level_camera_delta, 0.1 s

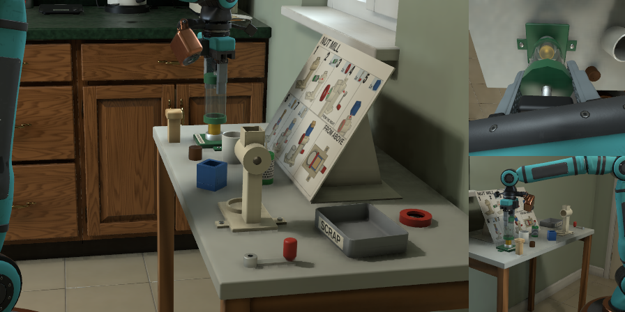R -35 401 1810, 0 100 0, 45 0 -89, 54. Camera 541, 1 30 95, 100 -3 0

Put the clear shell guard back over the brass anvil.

R499519499500500500492
